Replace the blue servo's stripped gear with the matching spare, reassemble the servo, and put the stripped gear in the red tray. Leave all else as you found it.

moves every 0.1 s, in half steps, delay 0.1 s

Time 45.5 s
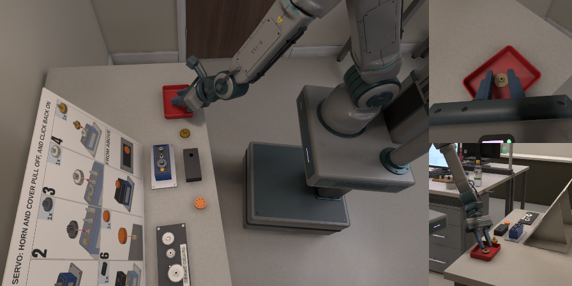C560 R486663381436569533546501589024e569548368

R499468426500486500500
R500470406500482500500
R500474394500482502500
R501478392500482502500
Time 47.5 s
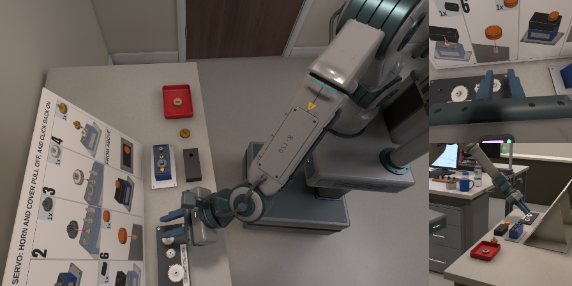C560 R487656278427567489485500599024e569557338

R500522490500494500500
hold
R500500500
hold
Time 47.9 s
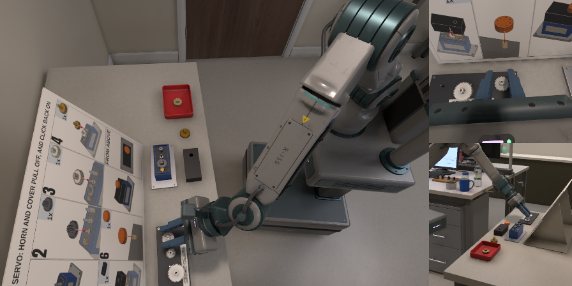C560 R487660276427567486481500598024e567560336

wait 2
R502492502
R504488502
R504494502
R502508500
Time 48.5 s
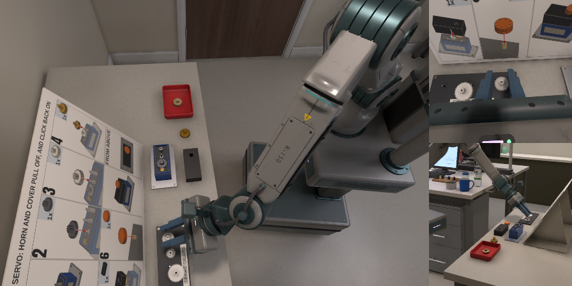C560 R488659276427567486482501598024e568559336

hold
hold
hold
hold
